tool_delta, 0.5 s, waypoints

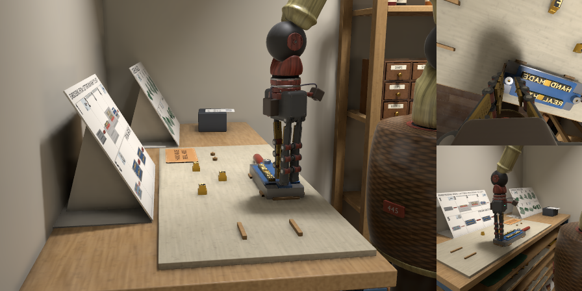R 141 287 994, 1 100 0, -45 1 89, 25. Base. Camera 1197, 0 22 97, 100 1 0

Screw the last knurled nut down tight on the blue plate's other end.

R500500502500500417483 B501500500
